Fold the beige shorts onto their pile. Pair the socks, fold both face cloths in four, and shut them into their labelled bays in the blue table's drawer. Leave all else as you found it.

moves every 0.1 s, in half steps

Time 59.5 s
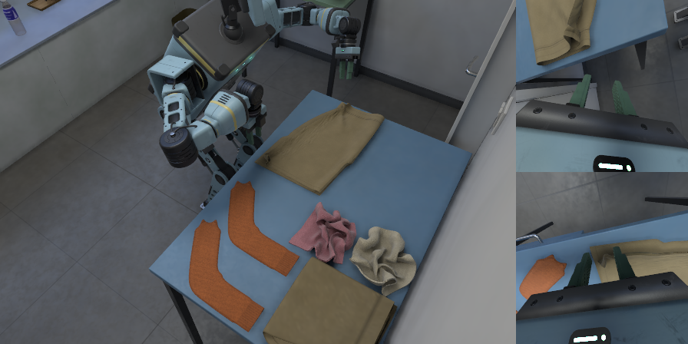C551 R487767508506600496557500582039e432719454 L583776601492581442456550575039e549753696

L478512430494522506500e533536443
L476508427495524503500e535528438
L472502424498524501500e537520434
L470498423499526498500e539512429
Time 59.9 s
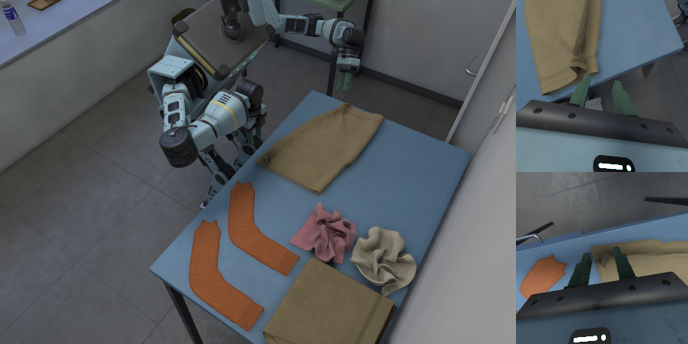C551 R488767508506600496557500582039e432719454 L578778585480579441469551580039e557759682

L468496424501528497500e538504427
L466492425502528495500e537496425
L464490429504528491500e535488426
L464488433506528490500e533480427
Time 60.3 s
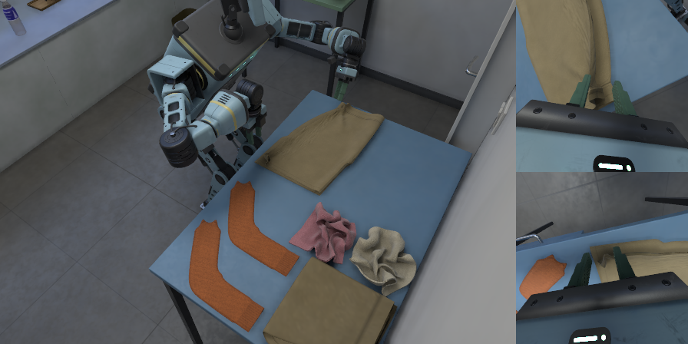C551 R488767508505600496557500582039e432719454 L571776569471581448488551585039e565759666

L465486439508528489500e532472428
L467486443507528487500e528468430
L467488447508526485500e523464433
L470488453509524484500e519458435
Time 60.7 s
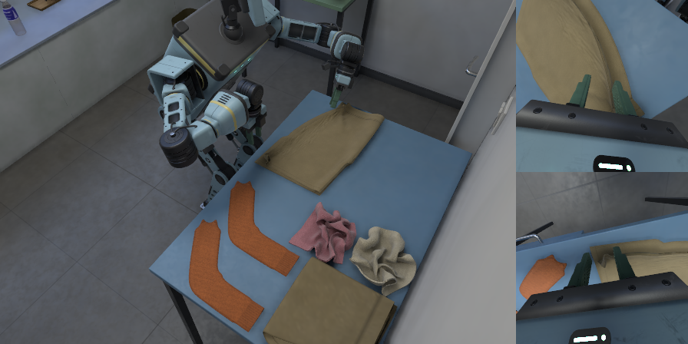C551 R488767508506600496557500582039e432719454 L563774557470586459511546588039e571752651

L474486460511524483500e517454439
L476488465513522482500e513454441
L481488469512520480500e510452442
L486488474512518480500e506452449
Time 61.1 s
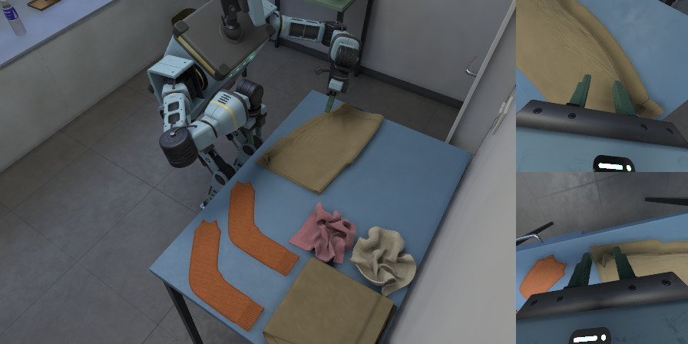C551 R487767508505600496557500582039e432719454 L559771549475592470529536588039e573742638

L488488477512516480500e504450457
L490488481511514483500e501450461
L493488483511514483500e499456464
L495490487511512483500e496460463
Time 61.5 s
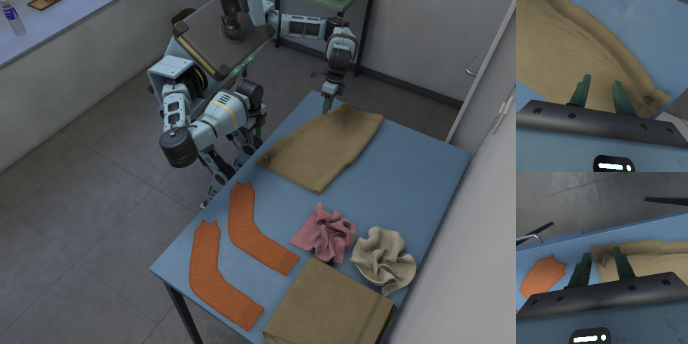C551 R487767508506600496557500582039e432719454 L556769544487598482546522586039e574732629

L499490489511510483500e495460471
L500490491509508484500e495462473
L501490493508508485500e494466476
L502492495507506487500e494470481
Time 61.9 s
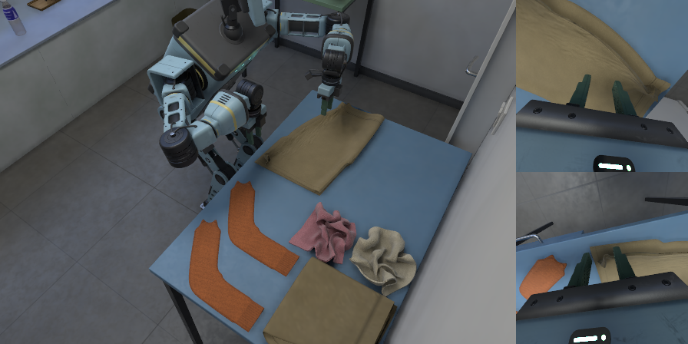C551 R487767508506600496557500582039e432719454 L556767542498599490553510584039e573724623

L503492496508506489500e494472485
L503494496506504490500e494476485
L503494496504502491500
L504496498503502494500
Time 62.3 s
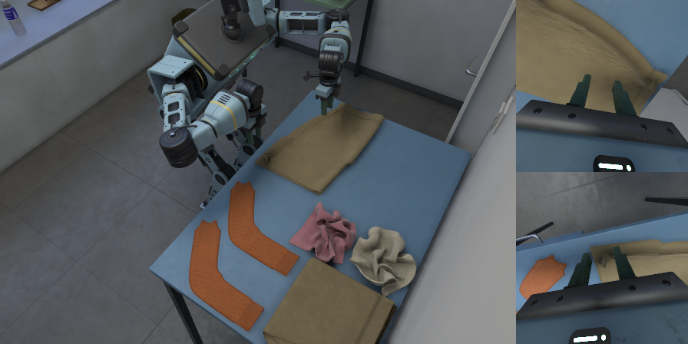C551 R487767508505600496557500582039e432719454 L556765542505600494556502583039e571719619

hold
hold
hold
R513500500500500500497 L500502500
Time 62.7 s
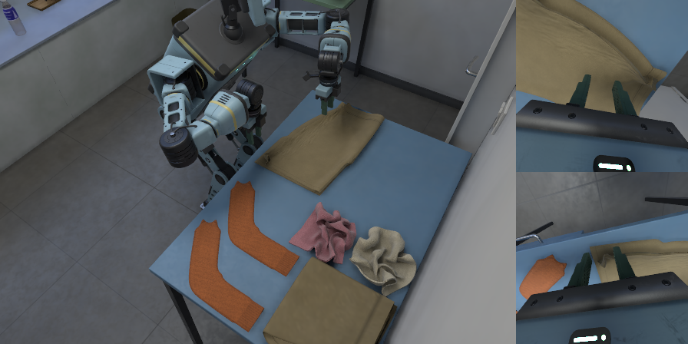C551 R488767508506600496557500582039e432719454 L557765541507600495557500582039e571718619

R530500500501500502500 L497506499500500500493
R544502501502500504496 L497510499503500501500
R554504503502500504490 L497514499503500501493
R558506503 L497518499501500502500
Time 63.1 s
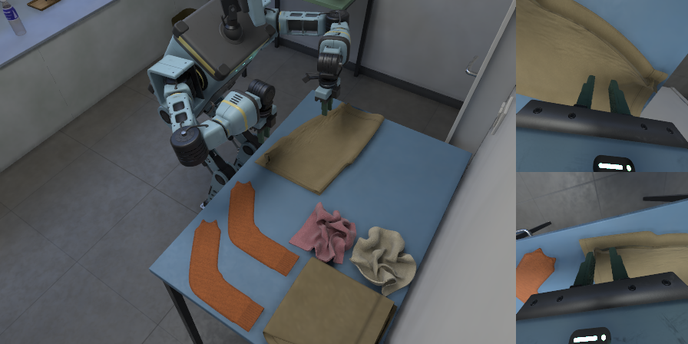C551 R498768508503600497557500582026e439719456 L556767541507600496557500582026e571719618

R558508503503500501493 L496522500501500502494
R556510502504500503500e544500515 L496526500501500502500
R553512501502500504496 L496528497501502502495
R549514503502500504500 L496528497501502502500
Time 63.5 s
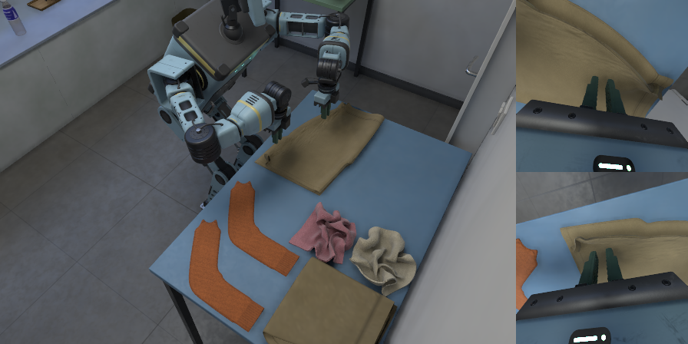C551 R509770508501600499557500582015e449720459 L555773541505600497558500582015e571722618

R543518504 L495528498502500504500
R538528502 L495532498502500504500e499510494
R533538502 L495536498503500505500
R528546501 L495536498
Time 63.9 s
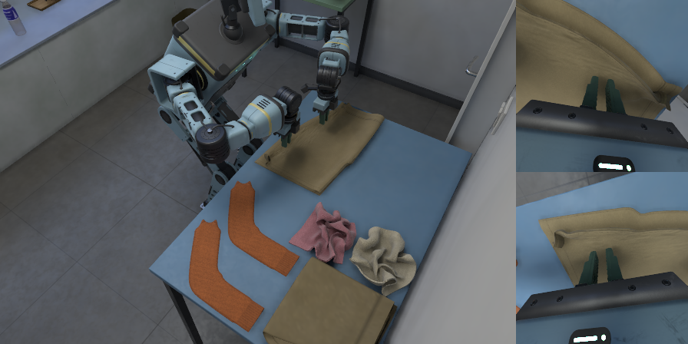C551 R517777509500600500557500582015e456723461 L554780541502600499558500582015e571725617

R522548502 L496534500504500503500
R515542503 L496530500504500503500
R510532501 L496524500
R504516500 L497512499
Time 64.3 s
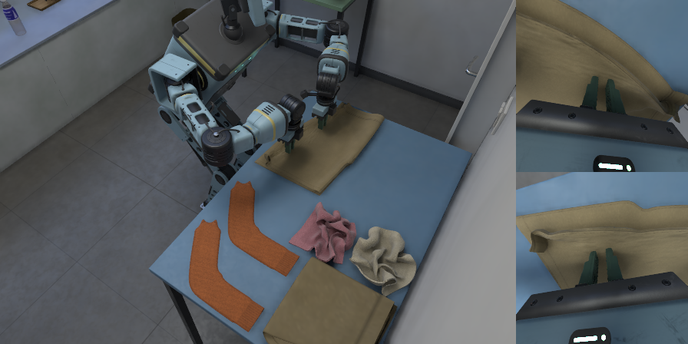C551 R520784509500600500557500582015e459728462 L553785541501600500558499582015e571729616

hold
R500500500
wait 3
R500502500 L500502500
hold
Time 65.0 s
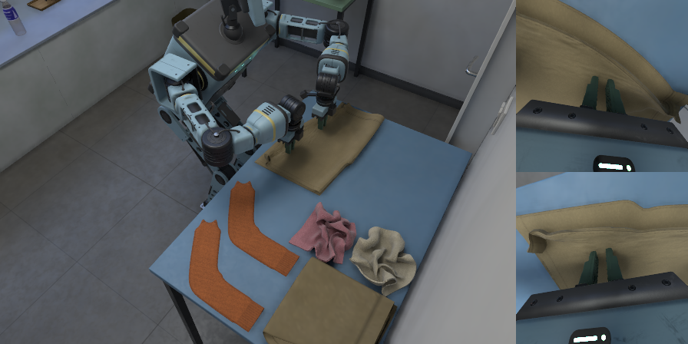C551 R520785509500600500557500582015e459728462 L553786541501600500558499582015e571729616

R500502500 L500504500
R500502500
L500502500
R500502500 L500502500
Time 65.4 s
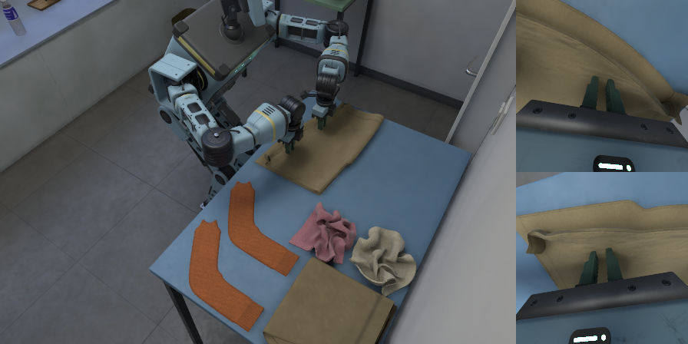C551 R520786509500600500557500582015e459728462 L553786541501600500558499582015e571729616

R500502500 L500504500
R500502500
R500502500 L500502500
R500504500 L500502500
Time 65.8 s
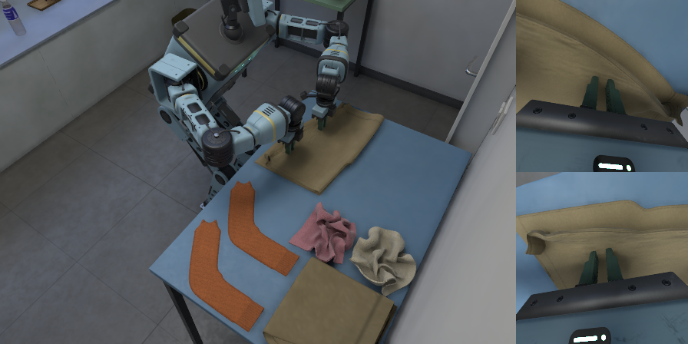C551 R520786509500600500557500582015e459729462 L553787541501600500558499582015e571730616

hold
R500502500 L500502500
R500502500 L500502500
L500502500
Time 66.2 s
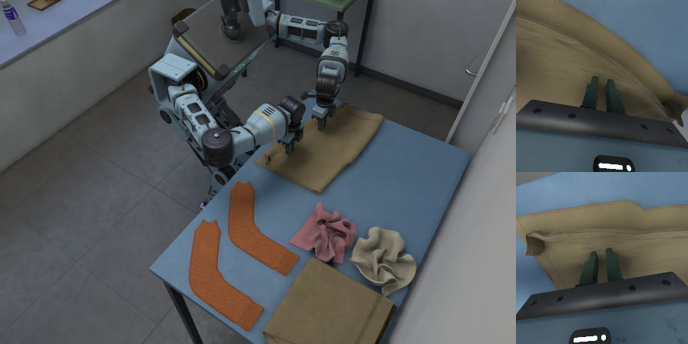C551 R520787509500600500557500582015e459729462 L553787541501600500558499582015e571730616

hold
hold
R495498503 L496500505
R490496507 L491498509
R483496511 L487498514
